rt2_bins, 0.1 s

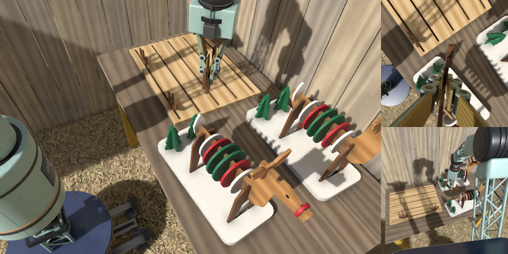R 713 -116 319, 0 2 -100, 73 -68 -1, 7. Base. Camera 336 -698 875, 31 57 -76, 89 -46 1

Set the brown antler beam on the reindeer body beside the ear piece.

0 126 110 134 128 128 118 255 128 128 128
